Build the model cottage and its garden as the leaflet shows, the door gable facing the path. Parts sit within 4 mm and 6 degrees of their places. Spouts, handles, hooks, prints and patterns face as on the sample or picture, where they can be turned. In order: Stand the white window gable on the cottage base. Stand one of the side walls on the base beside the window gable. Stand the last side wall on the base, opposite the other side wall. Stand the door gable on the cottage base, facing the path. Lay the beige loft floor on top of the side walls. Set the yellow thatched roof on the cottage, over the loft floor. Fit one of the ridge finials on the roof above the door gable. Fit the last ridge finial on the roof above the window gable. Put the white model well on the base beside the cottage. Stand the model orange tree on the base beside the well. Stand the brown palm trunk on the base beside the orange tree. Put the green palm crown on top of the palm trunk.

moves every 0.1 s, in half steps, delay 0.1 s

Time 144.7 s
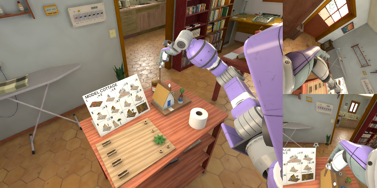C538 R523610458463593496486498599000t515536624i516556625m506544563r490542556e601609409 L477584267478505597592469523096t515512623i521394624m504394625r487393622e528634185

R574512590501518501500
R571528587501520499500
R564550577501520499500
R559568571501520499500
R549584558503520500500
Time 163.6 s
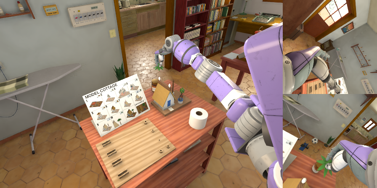C538 R526629496497600504452495588007t516535624i524557625m506557625r490542556e573597409 L477584267478505597592469523096t515512623i521394624m504394625r487393622e528634185

R601522477500518500500e629544503 Le500500500
R596540475499520501500
R574562481499520501500
R545568489499516499500
R518558496499510499500t500510497m500495497r500501500
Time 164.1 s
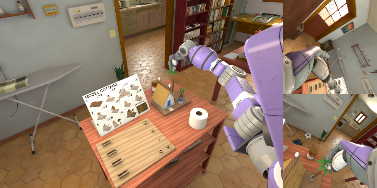C538 R548639491497600506467494594007t516535624i524557625m506557625r490542556e602608408 L477584267478505597592469523096t515512623i521394624m504394625r487393622e528634185

R507544499
R501524499
hold
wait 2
R499500501
hold
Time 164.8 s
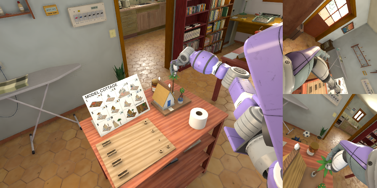C538 R549647490498600505470495595007t515535624i524557625m506557625r490543556e606609407 L477584267478505597592469523096t515512623i521394624m504394625r487393622e528634185

hold
R501504501499496501500
R501510501499490501500
R503514500
R503516500
